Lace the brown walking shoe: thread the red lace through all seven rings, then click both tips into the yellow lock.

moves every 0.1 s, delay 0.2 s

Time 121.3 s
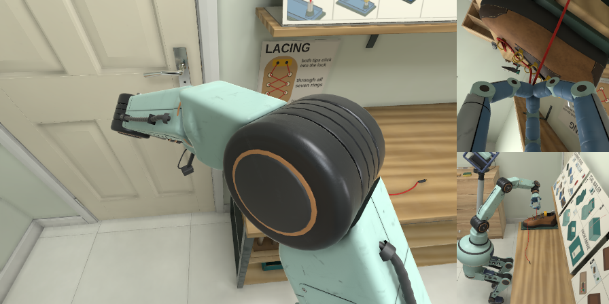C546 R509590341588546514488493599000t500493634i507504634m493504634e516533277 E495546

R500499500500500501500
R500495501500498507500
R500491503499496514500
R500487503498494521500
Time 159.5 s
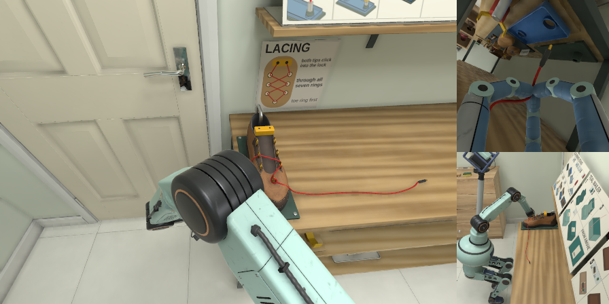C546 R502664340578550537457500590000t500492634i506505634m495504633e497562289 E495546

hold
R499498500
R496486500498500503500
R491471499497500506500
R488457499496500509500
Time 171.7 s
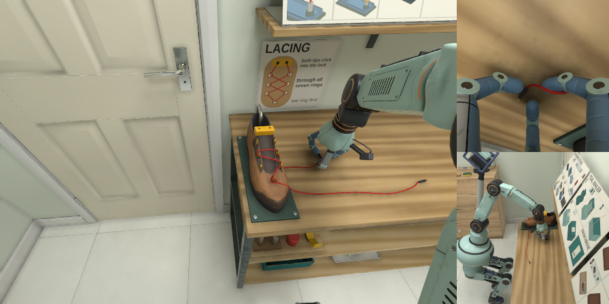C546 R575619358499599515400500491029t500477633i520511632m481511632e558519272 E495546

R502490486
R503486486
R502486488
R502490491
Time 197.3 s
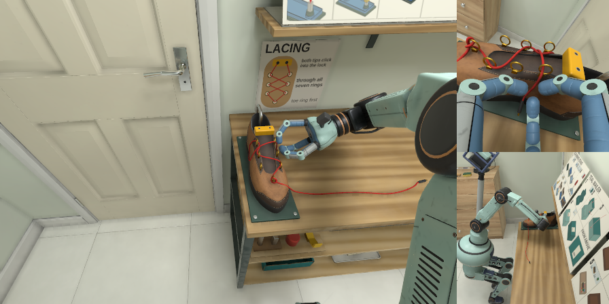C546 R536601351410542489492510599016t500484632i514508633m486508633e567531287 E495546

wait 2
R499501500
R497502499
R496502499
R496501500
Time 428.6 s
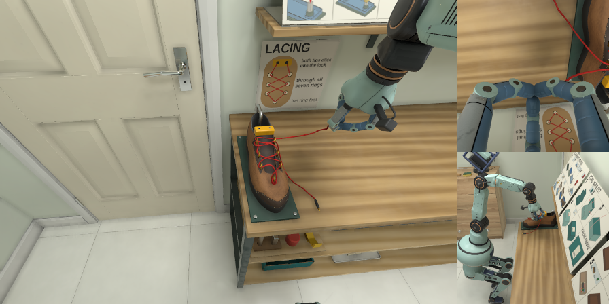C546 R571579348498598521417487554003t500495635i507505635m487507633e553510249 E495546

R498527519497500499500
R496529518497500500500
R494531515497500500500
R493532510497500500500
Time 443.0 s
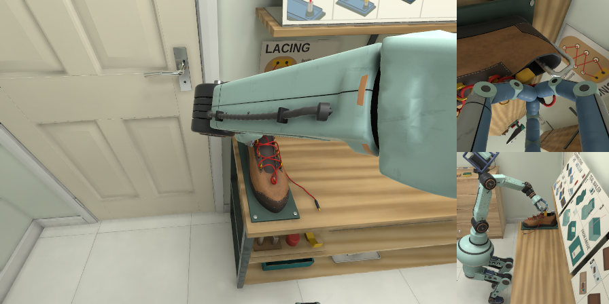C546 R521587359541563566528423557000t500497630i509506633m491505633e546513256 E495546

R502504502
R502505503
R501504503
R500504502
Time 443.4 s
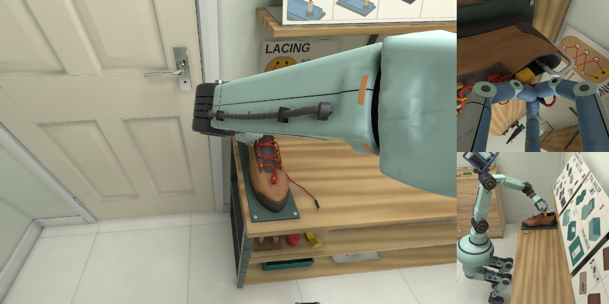C546 R522587359541563566528423557000t500497630i509506633m491505633e546513256 E495546

R499504501
R498504501
hold
R499504500
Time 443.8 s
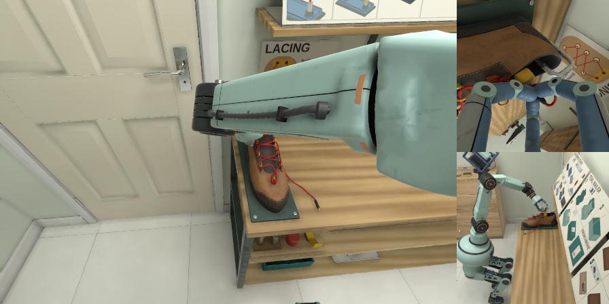C546 R522587360542563565528423557000t500497630i509506634m491505633e546513256 E495546

R500504500
R501504500
hold
R501504501
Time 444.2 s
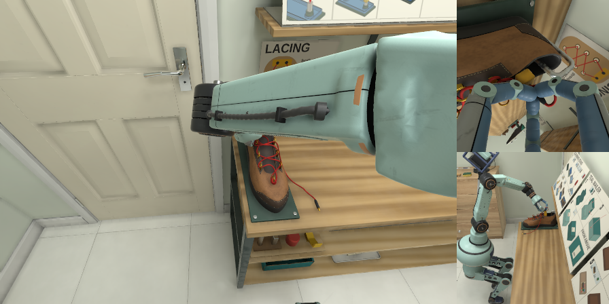C546 R521587359542563565528423557000t500497630i509506634m491505633e546513256 E495546

hold
hold
R500501501
R501501501
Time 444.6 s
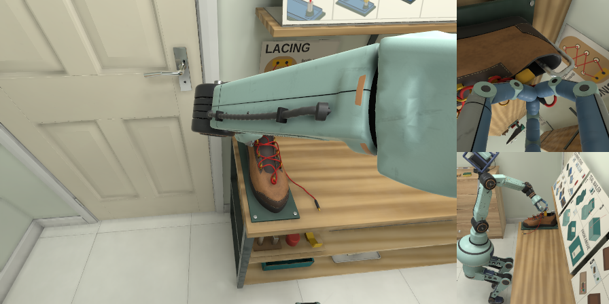C546 R521587359541563565528423557000t500497630i509506634m491505633e546513256 E495546

R501500501
R501499501
hold
hold
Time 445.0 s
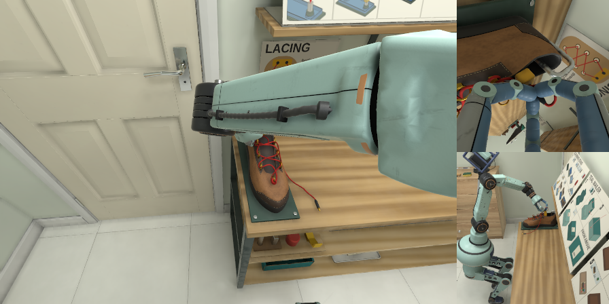C546 R522587359542563565528423557000t500497630i509505634m491505634e546513256 E495546

R500500500
hold
Ri482489484m518490484
R500497500t500507495i483490485m517491485
R500493500i484490487m516491487
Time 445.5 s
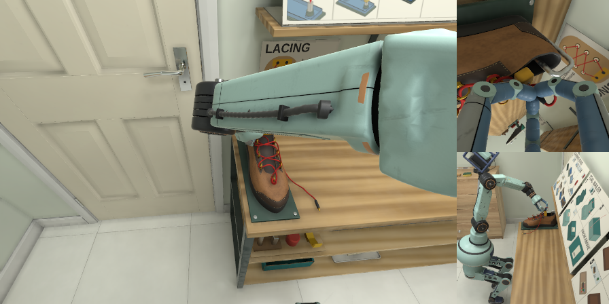C546 R522587359542563565528423557000t500496630i509505634m491505634e546513256 E495546

R500491500t500506496i485491488m515492488
R500491500
Rt500506496m514492488
R500498500i486492488
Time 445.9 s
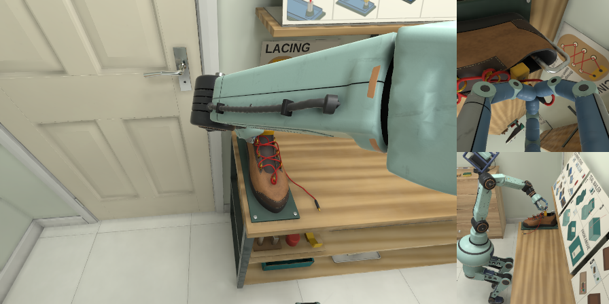C546 R522584359542563565528423557000t500496630i509505634m491505634e547512255 E495546

Rm514493489
Rt500506496i486492489
R500499500
R500495500
R500489500
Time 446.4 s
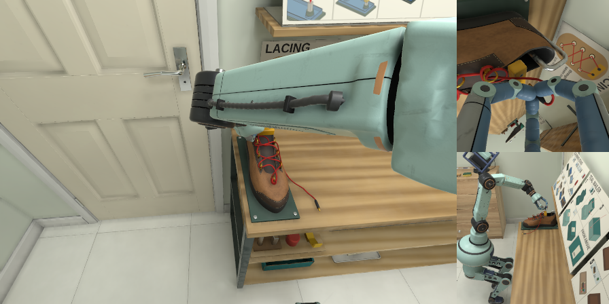C546 R522583359542563565528423557000t500496630i509505634m491504634e547512254 E495546

R501483498498498501500
R502481495495495502500
R505482490489489505500
R507486485484484508500
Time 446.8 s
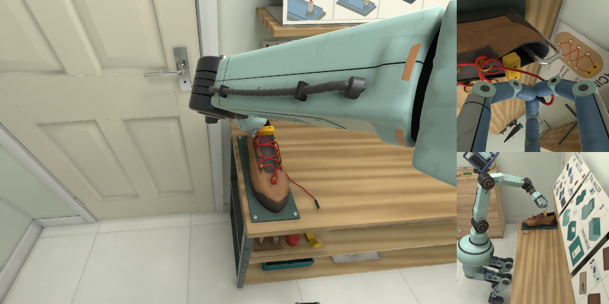C546 R522577359540565565527424560000t500496630i509505634m491504634e548511253 E495546

R508488483482481509500
R508489483482480508500
R510491485482479506500
R513495488483478504500
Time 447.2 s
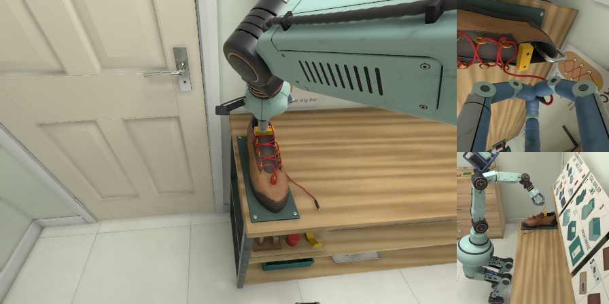C546 R524572352517582555517443580000t500496631i509505634m491504634e555509243 E495546

R518499494485476501500
R523503498488475497500
R527507501490475493500
R530510503492475491500
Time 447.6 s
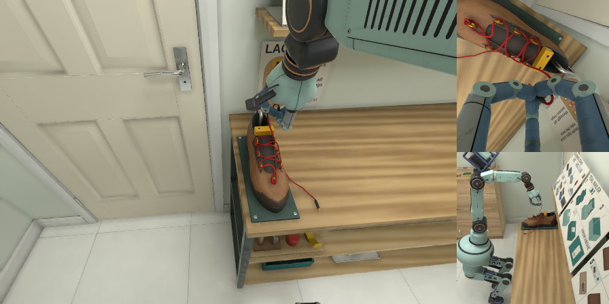C546 R531570348499593537489463592000t500496631i509505634m491504634e555508240 E495546

R531511505493475491500
R531512505492475490500
R528514506492475489500
R525517506492475489500
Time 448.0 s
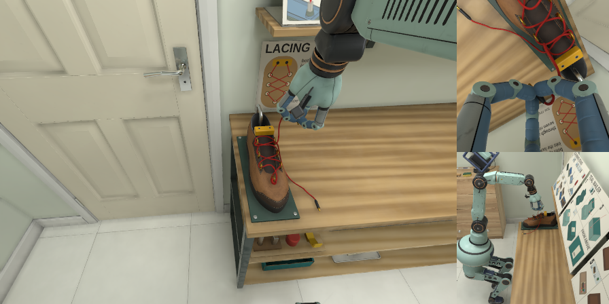C546 R544575349499597525452478585000t500496631i509505634m491504634e553509245 E495546

R522521507492476489500
R518524507492477488500
R514527508491477487500
R511530508491478486500
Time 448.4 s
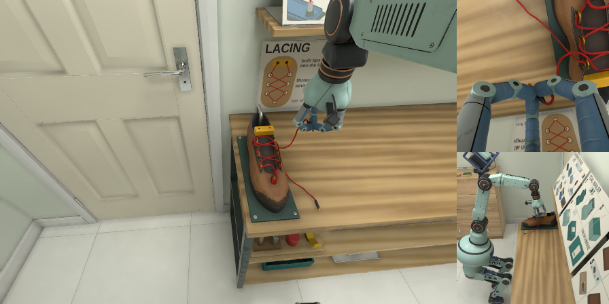C546 R555583351508599514422497563000t500496631i509505634m491504634e552512254 E495546

R508534508491478485500
R506536508491478485500
R505536508491479485500
R505536508491479485500
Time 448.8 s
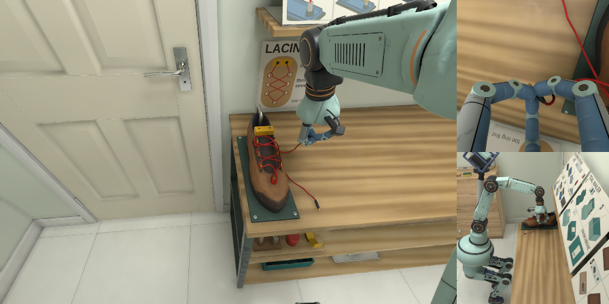C546 R560597354525597506408522532000t500496631i509505634m491504634e551516264 E495546

R505536508492480486500
R504535507493482488500
R502527504496489493500
R501519501498496497500
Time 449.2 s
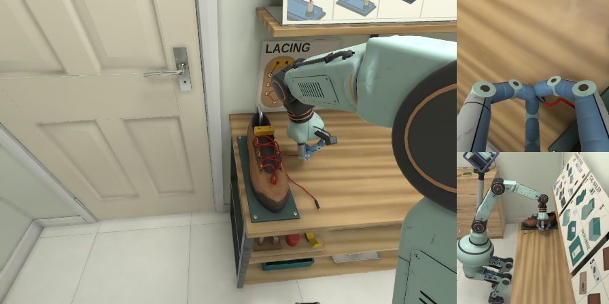C546 R563612358544590504410544499000t500496631i509505634m491504634e548521274 E495546

R500512500
R500509500
hold
R500501500
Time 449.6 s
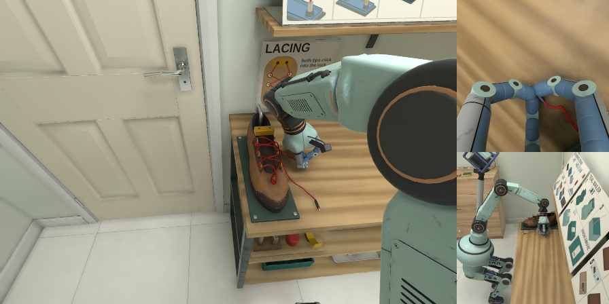C546 R563620358548588504413548492000t500496631i509505634m491504634e547524279 E495546

hold
hold
hold
R499501500
Rt500504497i489494492m510495492
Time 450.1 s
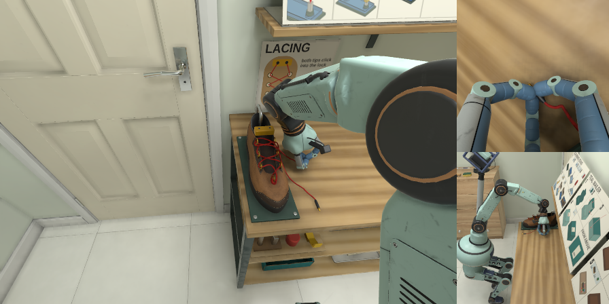C546 R563620358548588504413548492000t500496631i509505634m491504634e547525279 E495546

R499501500t500501500i496498498m504498498
Rt500499500i501501500m499501500
Rt500497500i503502500m497502500
Rt500490501i507505499m493505499
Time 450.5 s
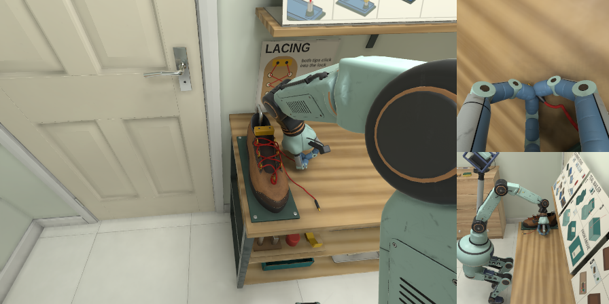C546 R563621358548588504413548492001t500495631i509504634m490504634e547525279 E495546

Ri507505499m495504499
Rt500492501i506504499m496504499
hold
Rt500498501i502502500
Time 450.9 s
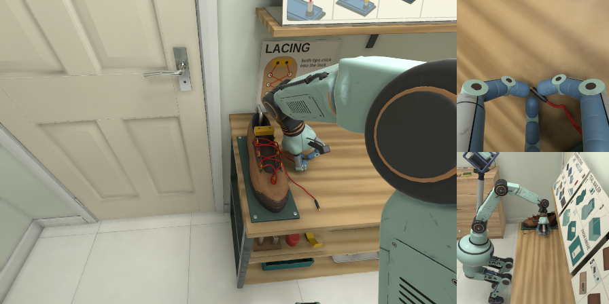C546 R563621358548588504412548492015t500486632i514508633m486507633e547525279 E495546

hold
Ri500501500
hold
hold
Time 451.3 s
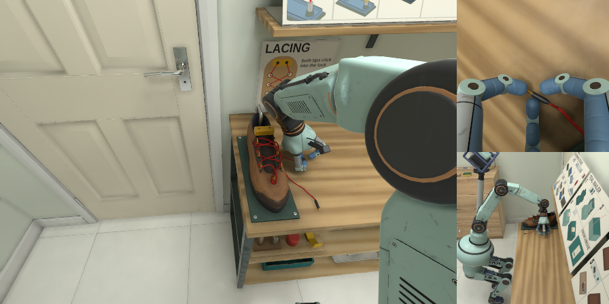C546 R563621358547588504412548492019t500483633i516509632m485509632e547525279 E495546

Ri499501501m500501501
hold
Ri498500501
Rm501501501
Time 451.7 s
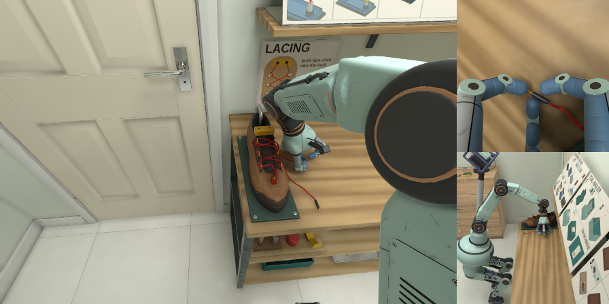C546 R563621358547588504412548492019t500483633i516509632m485509632e547525279 E495546

hold
hold
hold
Ri499500500
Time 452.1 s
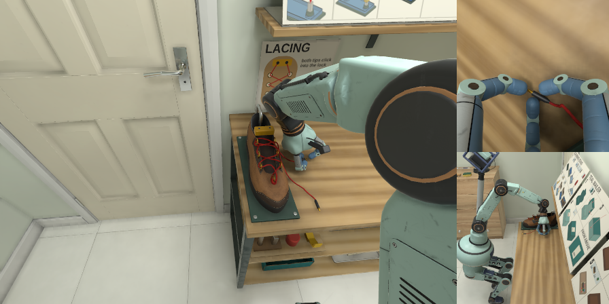C546 R563621358547588504412548492018t500483633i515509633m485508633e547525279 E495546

hold
hold
hold
hold
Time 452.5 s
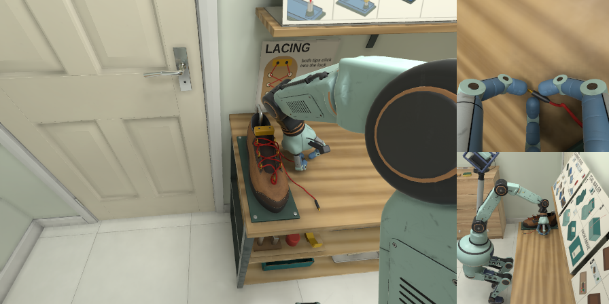C546 R563621358547588504412548492017t500483633i514509633m486508633e547525279 E495546

Ri501500500
hold
hold
hold
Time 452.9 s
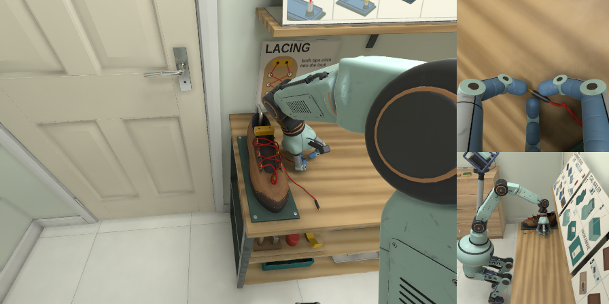C546 R563621358547588504412548492017t500483633i514509633m486508633e547525279 E495546

Rm501501500
hold
hold
hold
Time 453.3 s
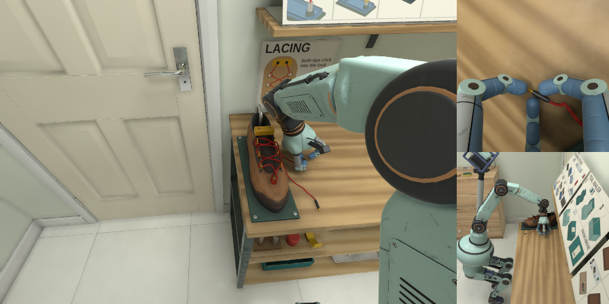C546 R563621358547588504412548492017t500483633i514508633m486508633e547525279 E495546

R499497500500498500500
R498493500500496500500m500500501
R495494500500491500500
R492498500500485500500m499499500
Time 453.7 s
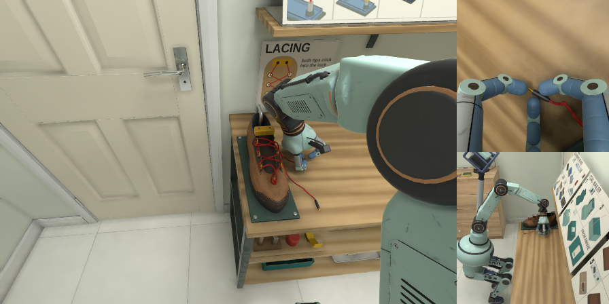C546 R562620358547588505413548490017t500483633i514508632m486509633e547524279 E495546

R493502499501486500500
R496505499501491500500
R498506500500496500500
R499505500
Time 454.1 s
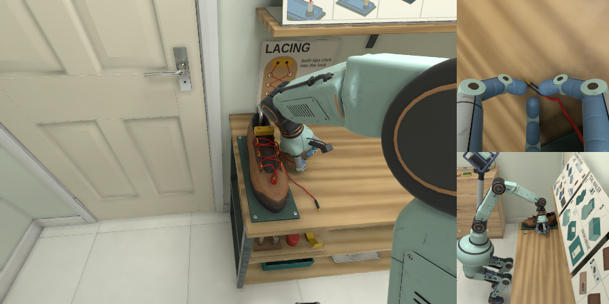C546 R560619358546588514416548475017t500483633i514508632m486508633e547522275 E495546

R500503500
hold
hold
Rt500505500i496498501m504499501
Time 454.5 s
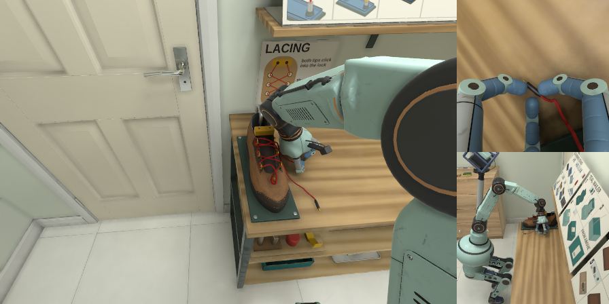C546 R559621358545588515416548473017t500483633i514508632m486507632e547522275 E495546

hold
Rt500505500m504499501
R500500501t500505499i496498500m505498500
Rt500505500i495498500m505498500
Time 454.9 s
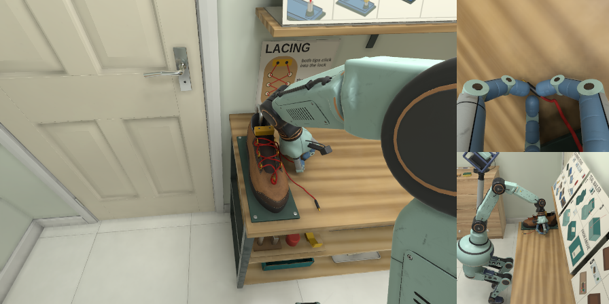C546 R559621358545588515416548473009t500487633i511506632m489506633e547522275 E495546

Rt500505500m505498500
Rt500505500i500501499m500500499
R501501500t500501499i496498497m504498497
Rt500503497i491496493m509496493
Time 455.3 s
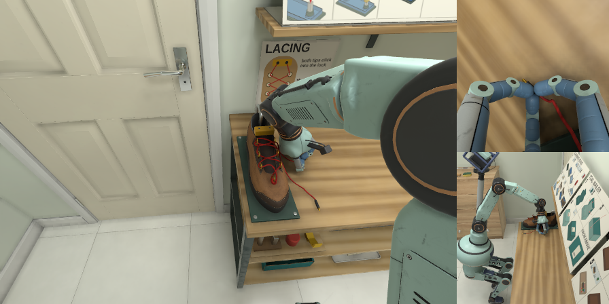C546 R559621359545588515416548473003t500493633i510505634m491505634e547522275 E495546

Rt500506495i487493490m513493490
R500500500t500507495i486493489m514493489
hold
R500500500t500505496
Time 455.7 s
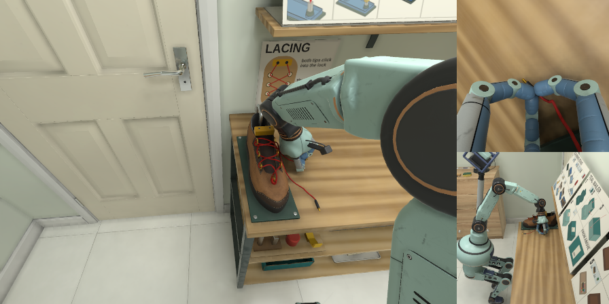C546 R559621358545588515416548473002t500495631i510504633m490504633e547522275 E495546

hold
hold
hold
R500498500
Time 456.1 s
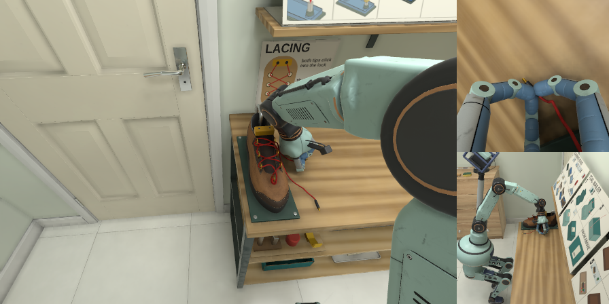C546 R559621358545588515416548473001t500495630i510504633m490503633e547522275 E495546

R500495500
R500491500500502501500
R500487500500506503500
R500481500499514507500
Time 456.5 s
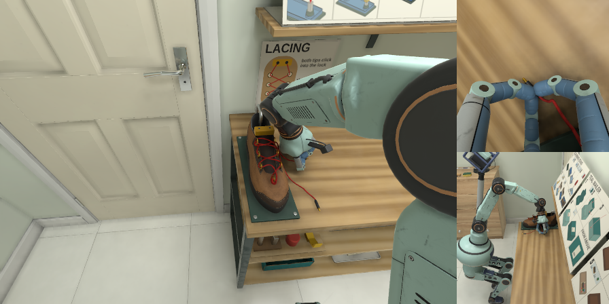C546 R559619358545588515416548474001t500495630i510504633m490503633e547521275 E495546

R499474498499521511500
R495464492503521514500
R491455485508519516500
R489449480511518518500
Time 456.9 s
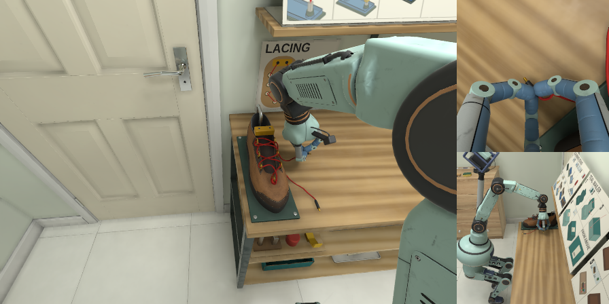C546 R559610357536593505407537494001t500495630i510504633m490503633e548521274 E495546

R488449479511518518500
R484450480511519517500
R481452482510520516500
R476454485509522515500
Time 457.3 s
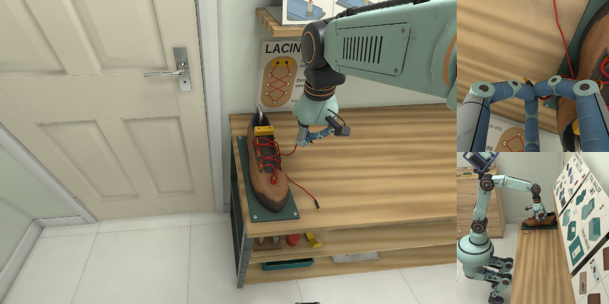C546 R553588350514598514404510524001t500495630i510504633m490503633e552513257 E495546

R472458488507523513500
R467462490505524512500
R463466492504525511500
R461469495503526511500
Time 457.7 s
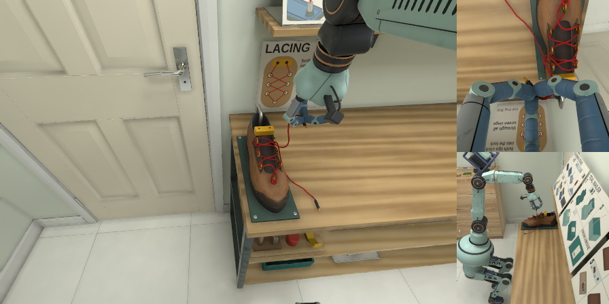C546 R541569344500597525417486555001t500495630i510504633m490503633e553509242 E495546

R460472495503526510500
R459480496503525509500
R457489497504525509500
R454501499505526508500
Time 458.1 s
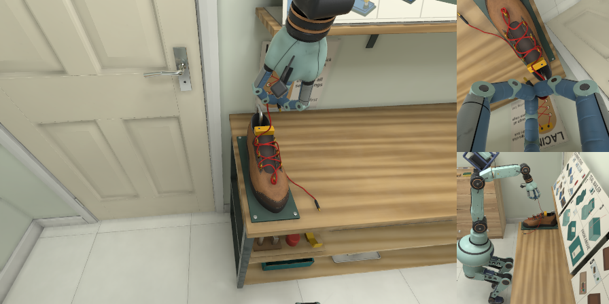C546 R524556341497595531447472580001t500495630i510504633m490503633e555508240 E495546

R453512500506526507500
R452521500506525506500
R454525500506524505500
R456527501506523504500
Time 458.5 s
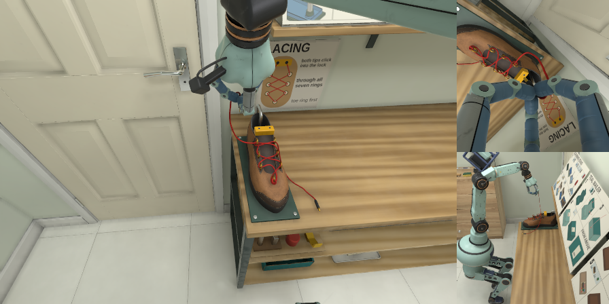C546 R504557341500592539484462591001t500495630i510504633m490503633e555509244 E495546

R456528502506522504500
R458528503507523504500
R465526504508522503500
R492518507509518500500
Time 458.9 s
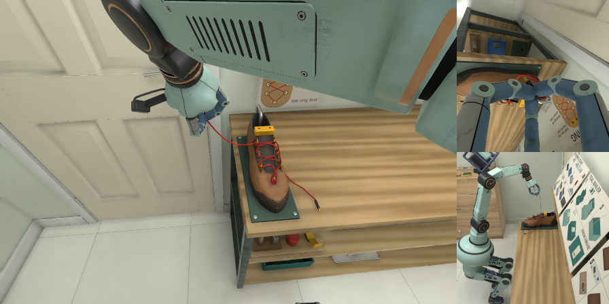C546 R485569341510589545518454587001t500495630i510504633m490503633e546512253 E495546

R520508511510512496500
R536501512510508495500
R539499512509506494500
R539500512508505494500
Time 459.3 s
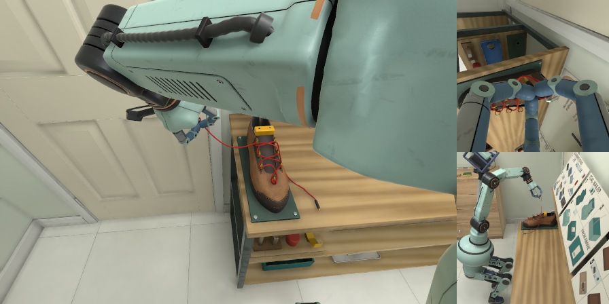C546 R485575345523581553536442573001t500495630i510504633m490503633e538515258 E495546

R538501513508504494500
R533502512507503495500
R529503510506502496500
R526505510505501496500
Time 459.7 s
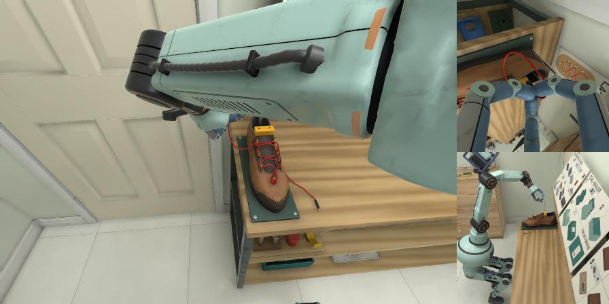C546 R502575351533572561535431563001t500495630i510504633m490503633e544513255 E495546

R525507511504500497500
R525508511504500497500
R524507511504500497500
R519506509504500498500
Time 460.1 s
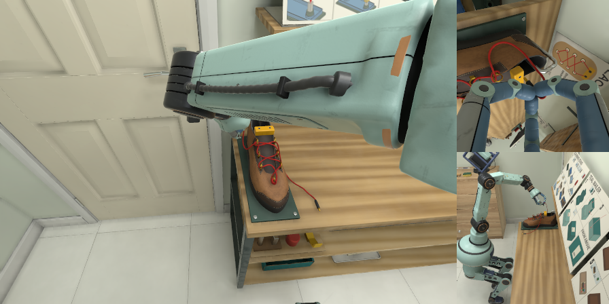C546 R513578356537566565532425557001t500495630i510504633m490503633e547512253 E495546

R515505507503500499500
R508502503
hold
hold
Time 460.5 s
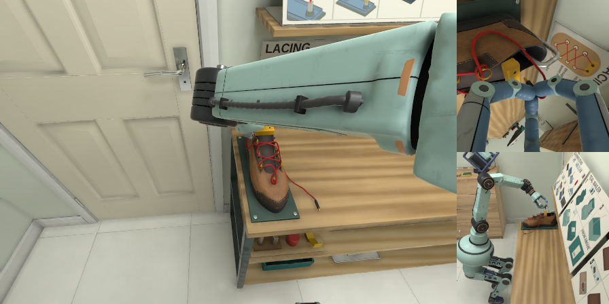C546 R521580359539562568531421554001t500495630i510504633m490503633e549511253 E495546

R500500500
hold
R500501500500500499500
R500506500496500494500
R500512499493501490500
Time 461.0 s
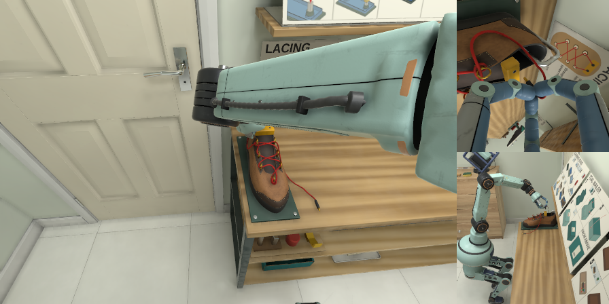C546 R521580359539562568530421554001t500495630i510504633m490503633e549511252 E495546

R499512500494501493500
R500509500
hold
R500502500
